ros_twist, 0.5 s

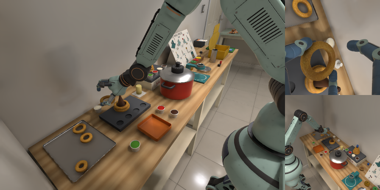R 634 158 162, 74 24 -63, 54 -76 36, 73, tips 0 -48 147, 32 19 146, -42 26 147. Base. Camera 114 500 545, 53 -64 -55, -79 -61 -5

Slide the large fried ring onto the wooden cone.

twist: {linear: {x: 0.024, y: -0.166, z: 0.031}, angular: {x: 0.01, y: 0.00, z: -0.18}}
gripper: {position: 0.058}
thumb: {thumb_x: 0.000, thumb_y: 0.000, thumb_z: 0.000}
index: {index_x: 0.000, index_y: 0.000, index_z: 0.000}
middle: {middle_x: 0.000, middle_y: 0.000, middle_z: 0.000}
cmd_vel: {linear: {x: 0.000, y: 0.000}, angular: {z: 0.000}}
